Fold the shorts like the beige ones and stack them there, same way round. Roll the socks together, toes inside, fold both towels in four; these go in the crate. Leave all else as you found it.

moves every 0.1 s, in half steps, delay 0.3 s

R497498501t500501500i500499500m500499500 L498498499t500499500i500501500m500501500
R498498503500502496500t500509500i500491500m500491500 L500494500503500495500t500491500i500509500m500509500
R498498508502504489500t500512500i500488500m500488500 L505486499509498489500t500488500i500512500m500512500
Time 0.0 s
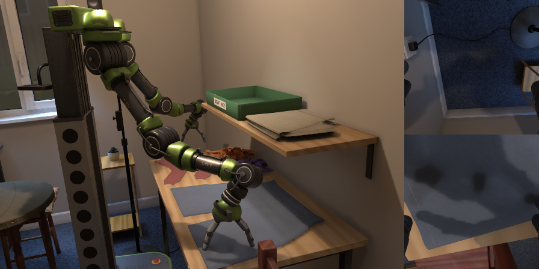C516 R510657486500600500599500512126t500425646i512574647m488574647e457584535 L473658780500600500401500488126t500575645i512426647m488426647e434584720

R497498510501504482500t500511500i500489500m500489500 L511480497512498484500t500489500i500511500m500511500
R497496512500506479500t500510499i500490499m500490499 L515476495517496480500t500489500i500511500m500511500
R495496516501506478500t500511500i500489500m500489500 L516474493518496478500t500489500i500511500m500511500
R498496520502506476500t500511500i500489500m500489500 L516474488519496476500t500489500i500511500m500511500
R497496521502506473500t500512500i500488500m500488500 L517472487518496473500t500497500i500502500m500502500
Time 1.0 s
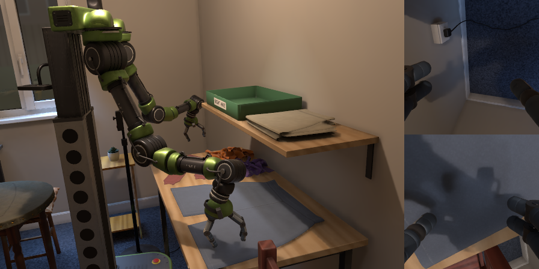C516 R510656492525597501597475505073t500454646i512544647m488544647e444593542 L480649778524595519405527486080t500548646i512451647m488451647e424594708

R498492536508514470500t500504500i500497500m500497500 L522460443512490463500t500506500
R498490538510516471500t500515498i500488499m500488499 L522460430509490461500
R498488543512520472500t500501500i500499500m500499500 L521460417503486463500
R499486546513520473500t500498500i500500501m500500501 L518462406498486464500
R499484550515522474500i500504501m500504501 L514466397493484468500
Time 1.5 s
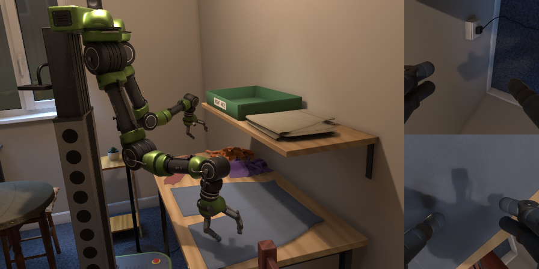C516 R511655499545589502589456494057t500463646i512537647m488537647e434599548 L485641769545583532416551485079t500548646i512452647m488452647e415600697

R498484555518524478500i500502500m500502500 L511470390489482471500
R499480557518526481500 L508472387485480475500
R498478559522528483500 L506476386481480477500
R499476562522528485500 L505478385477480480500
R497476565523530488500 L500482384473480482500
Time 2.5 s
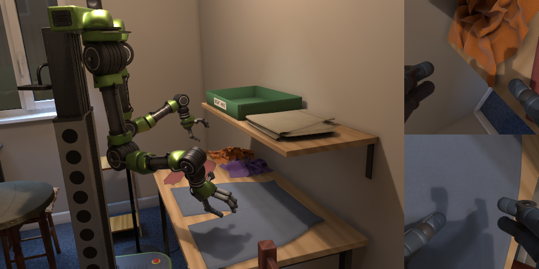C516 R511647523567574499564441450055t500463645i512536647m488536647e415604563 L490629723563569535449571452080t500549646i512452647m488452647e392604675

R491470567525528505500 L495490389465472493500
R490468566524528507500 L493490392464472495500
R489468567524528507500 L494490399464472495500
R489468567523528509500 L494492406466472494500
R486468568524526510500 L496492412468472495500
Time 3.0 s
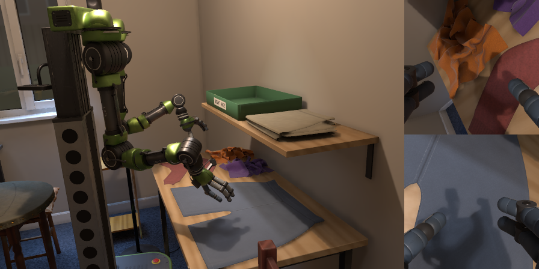C516 R510641537566575498550454427055t500463645i512536647m488536647e409604567 L490627698561573531466559427080t500549646i512452647m488452647e383603674

R483466569523524511500 L496490419468472495500
R480464570522522510500 L498492425469472498500
R478466570522520510500 L496492431470472496500
R476466569520518509500 L497490438471474497500
R474466568520516509500 L497490445473474496500
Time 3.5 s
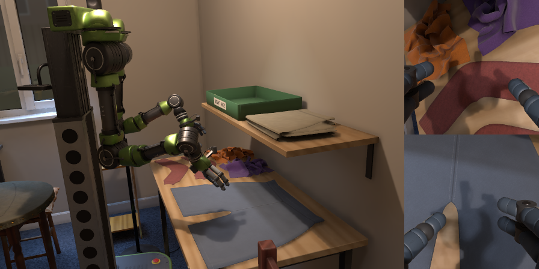C516 R507634551559581498537471412055t500463645i512536647m488536647e404604570 L489625678557578526486540410080t500549646i512452647m488452647e378603676

R473468566518512508500 L499490451474476497500
R471470562517508507500 L500490456475476495500
R471472557516506505500 L502490462477476496500
R471474555516502505500 L502490469477478496500
R473476551515500502500 L503490474480480495500
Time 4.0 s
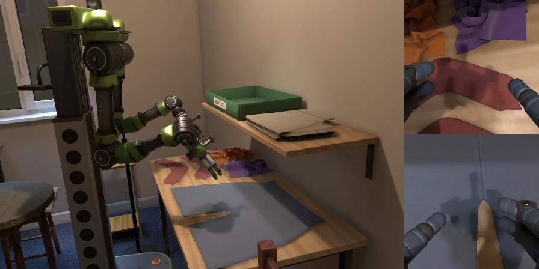C516 R502627566553585502527486405055t500463645i512536647m488536647e399603570 L489623665554581521506521402080t500549646i512452647m488452647e377602678

R472478548513498501500 L503488479480480495500
R472480544512496500500 L503488483482480494500
R478484534509496501500 L501490487486486496500
L500494493492492498500
R493496508 L499498497
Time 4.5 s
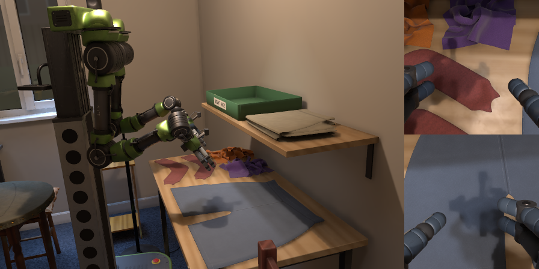C516 R496622578551585511526497403055t500463645i512536647m488536647e393603571 L490621659554583517522505403080t500549646i512452647m488452647e376602680

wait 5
L497498501
R498498499
hold
L497498501
hold
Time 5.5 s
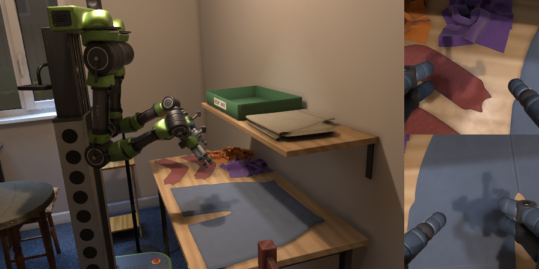C516 R494620581550585514527500404055t500463645i512536647m488536647e391602571 L490620658554583515527500404080t500549646i512452647m488452647e375602681

hold
B500499500
B501490500
B502475500
B503460500
B503450500
B503446500
B503449501
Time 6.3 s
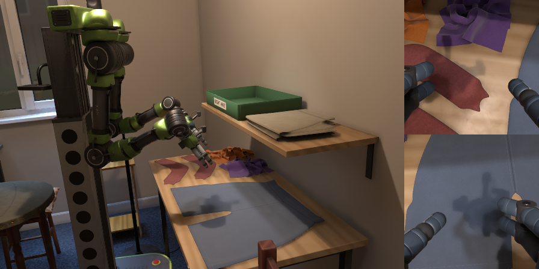C516 R494620578551585513527499404055t500463645i512536647m488536647e392602566 L491620655554583515527499404080t500549646i512452647m488452647e376602676

B503458501
B502471500
B501487500
hold
hold
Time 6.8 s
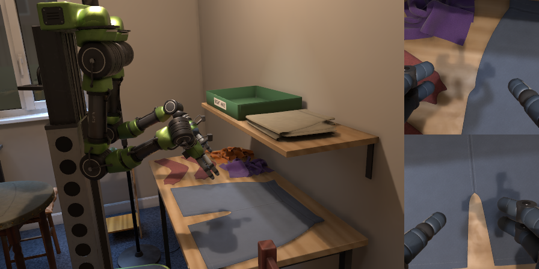C516 R500621549550585515527501404055t500463645i512536647m488536647e397602540 L496620626554583516527501404080t500549646i512452647m488452647e380602650

hold
hold
hold
hold
hold
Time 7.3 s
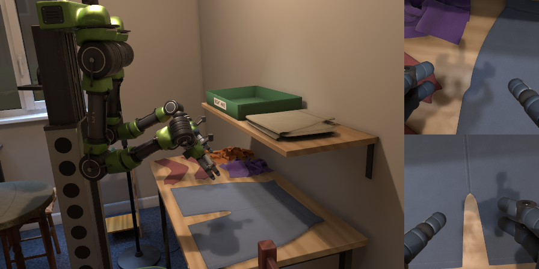C516 R500620549550585514528499404055t500463645i512536647m488536647e397602537 L496620626554583515527500404080t500549646i512452647m488452647e381602647

hold
hold
R497502501 L497502501
R498512499e500514500 L498512499e500514500
R498528499e500530500 L498528499e500530500
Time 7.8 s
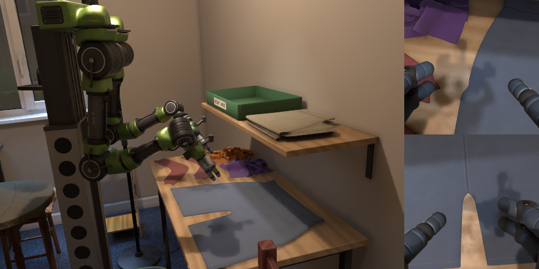C516 R500620548550585514527500404055t500463645i512536647m488536647e397602537 L497620625554583515527500404080t500549646i512452647m488452647e381602647

R498546499e500546500 L498546499e500546500
R500560500e497552501 L500560500e497552501
R499564502e496552500 L499564502e496552500
R497558501e497552501 L497560501e497552501
R497554501e498552499 L497554501e498552499
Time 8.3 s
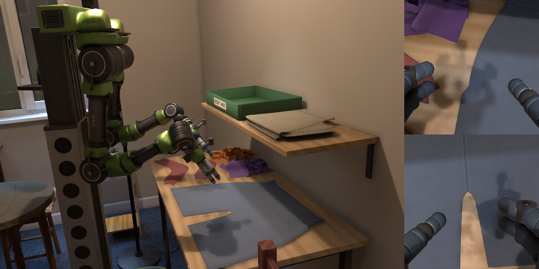C516 R500624548550585514527500404055t500463645i512536647m488536647e397606537 L497625625554583515527500404080t500549646i512452647m488452647e381606647

R498552499e500552500 L498552499e500552500
R498550499e500552500 L498548499e502552501
R498548499e502552501 L498548499e502552501
R497544501e503552499 L500544500e503552499
R499534502e505550499 L499534502e505550499
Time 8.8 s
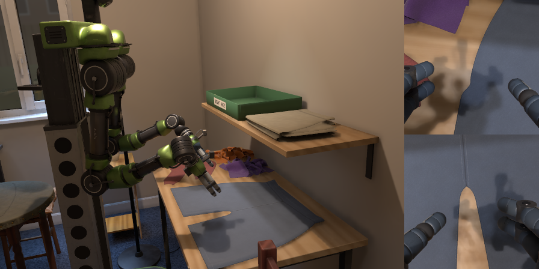C516 R500637548550585514527500404055t500463645i512536647m488536647e397617537 L497638625554583515527500404080t500549646i512452647m488452647e380617647

hold
hold
L498500499
R498500499
hold
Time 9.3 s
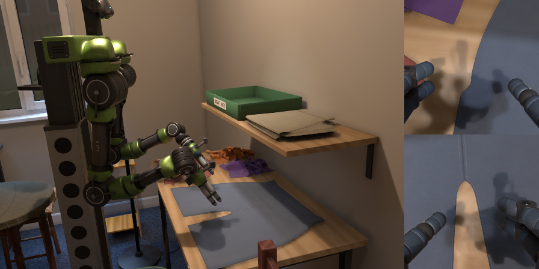C516 R500646548550585514527500404055t500463645i512536647m488536647e397628537 L497646625554583515527500404080t500549646i512452647m488452647e381628647

hold
R496500502t500501500i500499500m500499500 L503500499
R487502518500500504500t500503500i500498500m500498500 L520504493498504503500t500491500i500508500m500508500
R475506539497500510500t500508499i500493499m500493499 L542508487497506505500t500489500i500511500m500511500
R464510558496500514500t500503500i500497500m500497500 L561514482496508507500t500489500i500511500m500511500
R458512568495500516500t500508499i500493499m500493499 L574516481493508508500t500499500i500501500m500501500
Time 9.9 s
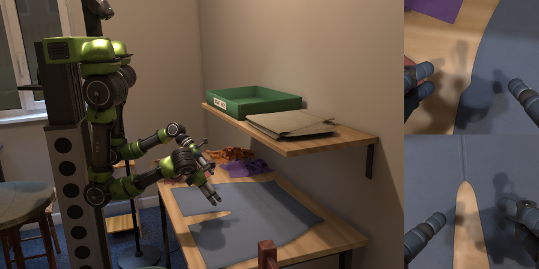C516 R500646548550585514527500404055t500464645i512535647m488535647e397628537 L497646625554583515527500404080t500549646i512452647m488452647e381628647

R453514577496500519500t500497500i500502500m500502500 L582518478493508508500t500491498i500507499m500507499
R447514583495500520500 L589520478494508506500t500496500i500504500m500504500
R444514588494500522500t500495501 L596522477495506504500t500496500i500505500m500505500
R442516591494500522500 L602524480495504504500t500492499i500507499m500507499
R442516596496500523500 L608522482495502504500t500499500i500501500m500501500
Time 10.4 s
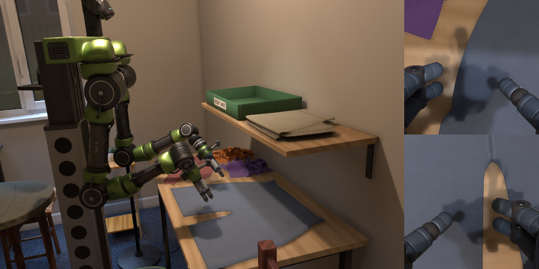C516 R492649561540591511527500404044t500469645i512530646m488530646e393627533 L511650621550586509522498402056t500536645i512463647m488463647e396630644

R441516598496500523500 L609520485497500505500t500501500
R439516596495500525500 L609518487497498505500
R439516596495500525500 L608516489498496508500i500499500m500499500
R441516593496498523500 L605512491497494512500
R443516590497498521500 L604508493498494515500
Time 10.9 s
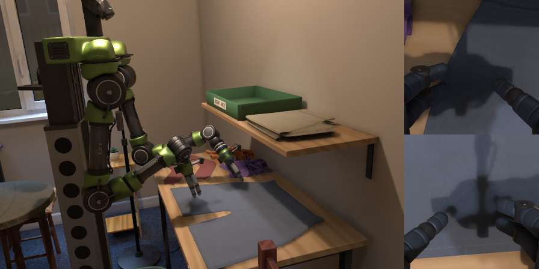C516 R479652581525597506527499404051t500466646i512533646m488533646e396628526 L534655617547588506520496402048t500533645i512467647m488467647e419628641

R449514584497500521500 L597506496498494520500
R451514576495500520500 L590502497499494522500
R457510570497500517500 L578498497499494525500
R460510560498500515500 L566496499500496523500
R472506539 L541494501500498516500
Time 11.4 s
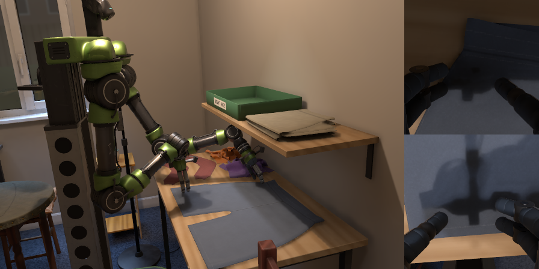C516 R467656600508600502527500404051t500466646i512533646m488533646e407629526 L557658615536593506524497403050t500534645i512467647m488467647e444620639

hold
hold
R497500501500500500500
L498498499
R500500500
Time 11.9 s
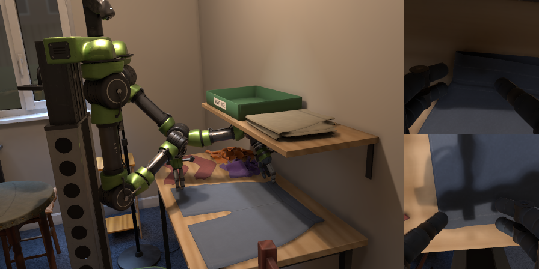C516 R461658610500600500527500404051t500466646i512533646m488533646e412630531 L567658615524597506527500404050t500534645i512467647m488467647e463607637

R499500506 L503502499499500502500
R498504515 L508506502500500504500
R496508523 L511510504498500508500
R497514526 L511514504498500511500
R497518521 L510516503497500510500
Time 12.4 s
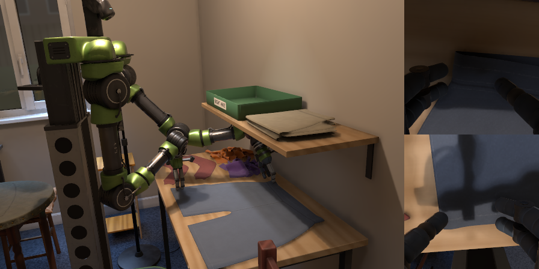C516 R461658610500600500527500404051t500466646i512533646m488533646e413630531 L568658615523597506527500404050t500534645i512467647m488467647e463606637

R496522514 L503520502497500510500
R497522505 L500520500
R496522502 L498518499500500504500
R497518501 L498512499
L498506499499500502500
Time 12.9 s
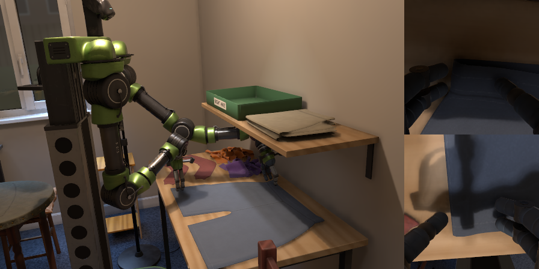C516 R461662615500600500527500404051t500466646i512533646m488533646e414630533 L570662616516599504527500404050t500534645i512467647m488467647e469601638

R498504499
R498504499
hold
Ri500499501m500499501
Rt500504500i500496501m500496501 Lt500497500i500504500m500504500
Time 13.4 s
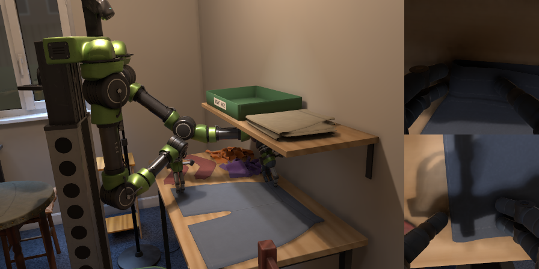C516 R460664615500600500527500404051t500466646i512533646m488533646e414630532 L570664616515599504527500404050t500534645i512467647m488467646e471599638

R499504497t500505500 L497504498t500496500i500505500
R500504496t500505500i500495500m500495500 L498504496t500496500i500505500
R500504496t500505500i500495500m500495500 L499504495t500496500i500505500m500505500
R499504495t500506500i500495500m500495500 L499504495t500496500i500505500
R499504495t500506500i500495500m500495500 L500504493t500496500i500505500
R499504495t500506500i500495500m500495500 L500504493t500496500i500505500m500505500
R499504495t500506500i500495500m500495500 Lt500495500i500505500
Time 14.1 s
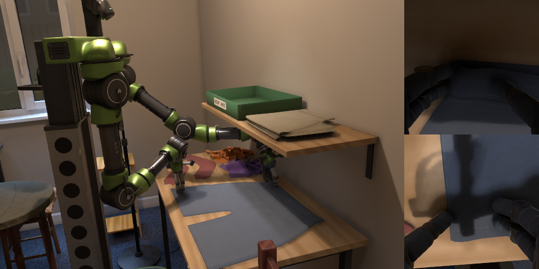C516 R461664614501600499527499404042t500471646i512530647m488530646e414630532 L570664615515599504527500404044t500530645i512472647m488467646e472598637

R499504495t500506500i500495500 L499504495t500496500i500505500
R500504493t500506500i500495500m500495500 L499504495t500496500i500505500m500505500
Rt500506500i500495500 L499504495t500495500i500505500
R501504494t500506499i500495500m500496500 L499504495i500506500
R500504496t500506499i500495500m500496500 L499504495t500495500i500506500m500504500
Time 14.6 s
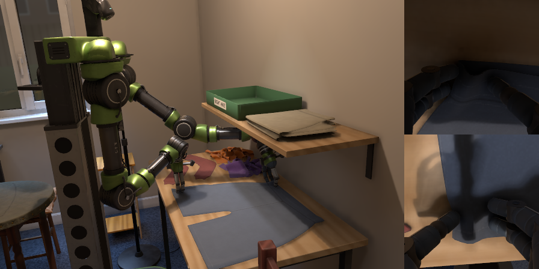C516 R461664613501600500527499404029t500480646i512525646m488525646e413630531 L570664614515599504527500404034t500525645i512479647m488470646e472598637

R501504494t500505500m500496500 L499504495t500495500i500506500m500504500
R499504495t500504500i500496500m500496500 L499504495t500495500i500506499m500504500
R500504493t500504500i500496500 L499504495t500495500i500506499m500504500
Rt500505500i500496501m500496501 Lt500495500i500506500m500504500
Rt500505500i500496501 Lt500495500i500505500m500504500
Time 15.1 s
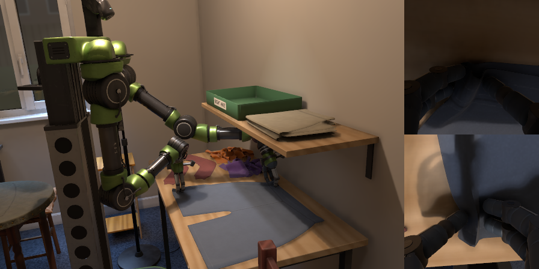C516 R461664612500600500527500404015t500488645i512520646m488520646e413630531 L571664613515599504527500404024t500520645i512486647m488473646e473597636

Rt500505500i500496501m500496501 Lt500495500i500505500m500504500
Rt500506500i500494500m500495500 L497504501t500494500i500506500m500505501
Rt500506500i500494500m500494500 Li500506499m500505500
R498506499i500496499m500494499 Lt500499499i500506499m500505500
Rt500502498i500498499m500494499 Li500505499m500506499
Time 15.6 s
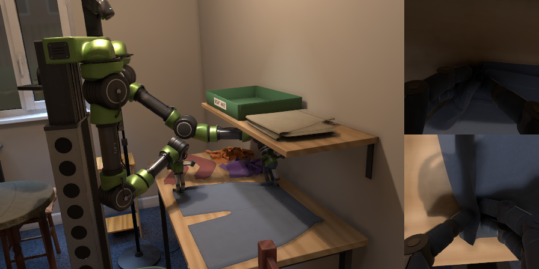C516 R462664611501600500527500404006t500493646i512516647m488516647e412630530 L571664612515599504527500404013t500515646i512492647m488477646e473597636

Rm500493499 Lm500506499
Lm500505500
Rt500509497i500494498m500495498 Lt500499500m500505500
Rt500520490i500485494m500487494 Lt500500501m500505500
Rt500529481i500477489m500479489 Lm500505500
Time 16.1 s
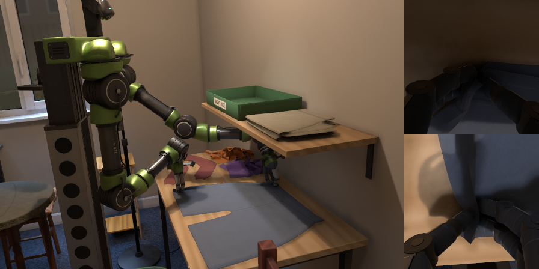C516 R462664611501600500527500404003t500494646i512515647m488512647e412630530 L571664612515599504527500404008t500514645i512497647m488482646e473597636

Rt500531478i500475488m500476487 Lm500505500
Rt500530479m500476488 Lm500506500
Ri500477489 Lt500500499
Lm500506499
Lm500507499
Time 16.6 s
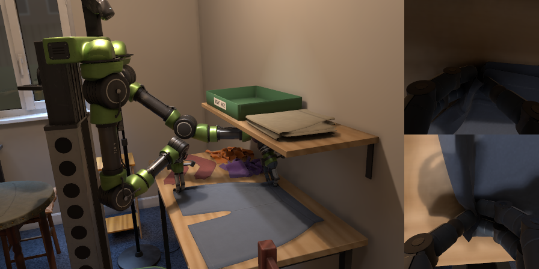C516 R462664611500600500527500404000t500497645i512513646m488512646e412630530 L571663612515599504527500404005t500514646i512497647m488487647e473597636

R498498499502500501500 L498504499501500498500
R498486496504500500500 L497500498502500492500m500506500
R499472495510500499500 L497496498501498487500t500499500m500506499
R501458491513500498500t500528480 L495490497501498482500m500506499
R501452487514500499500 L495486497501498478500t500499500m500505499
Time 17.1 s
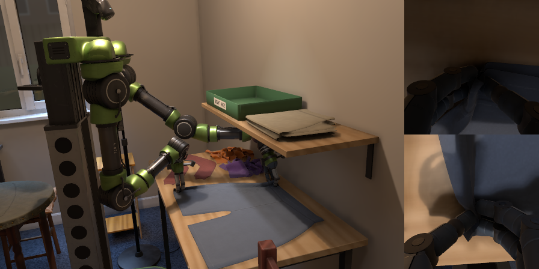C516 R462664611500600500527500404000t500497645i512512646m488511646e412630530 L571663612515599504527500404004t500516645i512498647m488492647e473597636

R503448483515500497500 L495480497502500476500t500488495i500510495m500510495
R503446479517502498500 L495478497502500476500t500476488i500519490m500518490
R503444474517502498500 L498474496503500474500t500469482i500525485m500524486
R505446468520502498500 L499474495503498474500
R507446465521502496500 L499472495503498471500
